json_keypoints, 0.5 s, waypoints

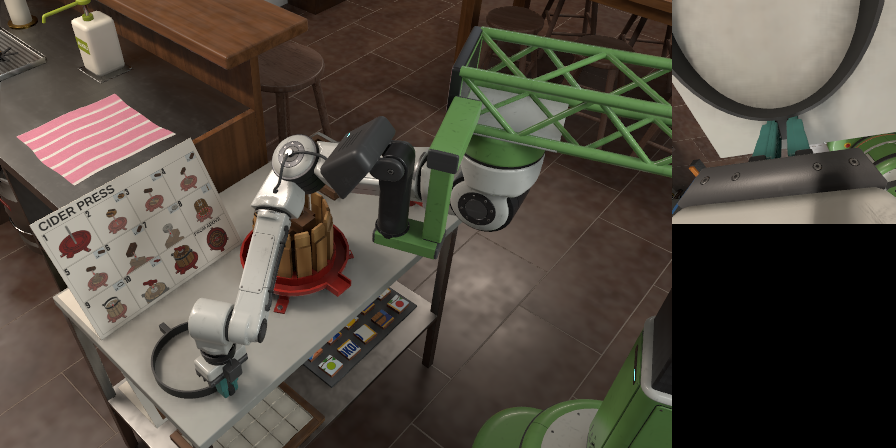R 751 263 13, -1 0 -100, -36 -93 0, 14. Base. Camera 270 849 1172, 27 -67 -69, -93 -37 0
{"arm": {"points": [751.6, 263.2, 133.4, 757.1, 278.9, 13.4, 744.6, 247.1, 13.5]}, "base": [0.0, 0.0, 0.000]}

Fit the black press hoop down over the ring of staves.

{"arm": {"points": [857.9, 222.0, 240.2, 799.0, 255.1, 140.5, 791.8, 236.4, 140.6]}}
